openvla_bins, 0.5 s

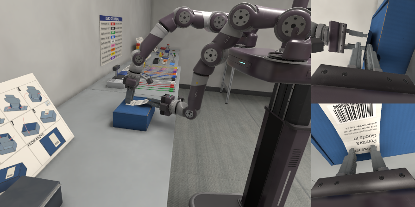R -137 -20 1097, -23 90 38, -16 34 -92, 36. L -28 -15 1069, -87 -23 43, -6 93 36, 14. Base. Camera 478, 6 -93 -36

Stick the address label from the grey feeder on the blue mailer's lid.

141 122 124 125 132 117 98 137 140 94 127 129 129 39 128 128 128
